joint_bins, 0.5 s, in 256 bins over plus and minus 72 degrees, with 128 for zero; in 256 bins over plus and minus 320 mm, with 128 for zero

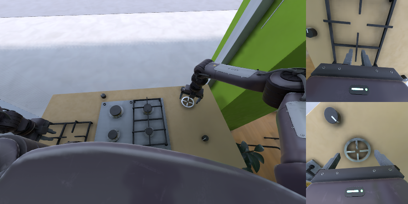R joints 87 21 -118 65 -62 10 -34, 572 -168 904, 0 1 -100, -17 -99 -1, 108. L joints 86 123 -109 104 -67 -3 -7, 168 587 947, 0 0 -100, 98 22 0, 26. Torso joints 838. Base. Head 10 58. Camera 122 15 1534, 52 9 -85, 17 -98 0

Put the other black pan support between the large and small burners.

128 128 128 128 128 128 128 251 130 126 119 125 135 127 128 60 128 128 128 128 128 128
